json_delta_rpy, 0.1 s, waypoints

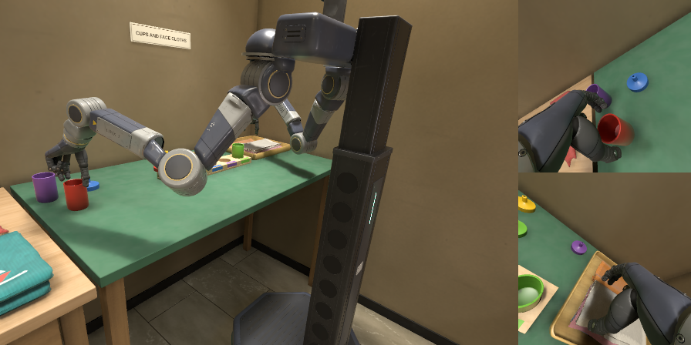R 568 -299 138, 0 0 -100, 100 0 0, 76, tips 15 1 124, 24 92 126, 6 92 125, -10 41 66, -22 39 60. L 509 528 90, 0 0 -100, -97 -25 0, 76, tips 15 -1 124, 24 -92 125, 7 -92 125, -10 -40 66, -21 -39 59. Base. Camera -380 798 417, 59 -74 -33, -77 -64 7

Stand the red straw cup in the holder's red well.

{"right": {"position": {"x": -0.1, "y": -0.6, "z": -0.5}, "rotation": {"roll": 0.0, "pitch": -0.3, "yaw": 0.0}, "thumb": {"thumb_x": -0.8, "thumb_y": -0.8, "thumb_z": -0.1}, "index": {"index_x": 0.0, "index_y": 0.2, "index_z": 0.0}, "middle": {"middle_x": 0.0, "middle_y": 0.4, "middle_z": 0.0}, "ring": {"ring_x": 0.0, "ring_y": 0.0, "ring_z": -0.5}, "little": {"little_x": 0.2, "little_y": 0.0, "little_z": 0.0}}, "left": {"position": {"x": -1.0, "y": -0.9, "z": -15.1}, "rotation": {"roll": 0.1, "pitch": 0.0, "yaw": 0.0}, "thumb": {"thumb_x": 0.1, "thumb_y": 0.3, "thumb_z": 0.0}, "index": {"index_x": 0.0, "index_y": -0.2, "index_z": 0.0}, "middle": {"middle_x": 0.0, "middle_y": -0.2, "middle_z": 0.0}, "ring": {"ring_x": -0.1, "ring_y": -0.2, "ring_z": -0.5}, "little": {"little_x": -0.5, "little_y": -0.1, "little_z": 0.0}}, "base": {"forward": 0.0, "left": 0.5, "turn_left": 0.0}}
